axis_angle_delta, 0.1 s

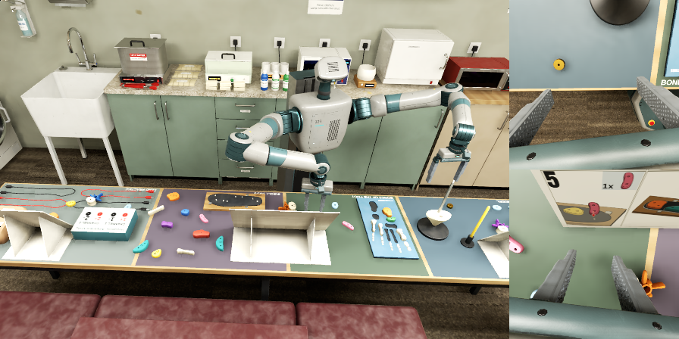R 485 -237 89, 1 1 -100, -49 -87 -1, 55. L 564 399 167, 0 0 -100, -24 -97 0, 128. Base. Camera 1439 -879 1178, -74 28 -61, 34 94 2

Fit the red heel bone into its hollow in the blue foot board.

right position: -3.3 -5.9 0.1; rotation: -0.48 0.88 0.00 0.6
left rotation: 1.00 0.04 0.00 0.1
base: 0.0 0.0 0.0
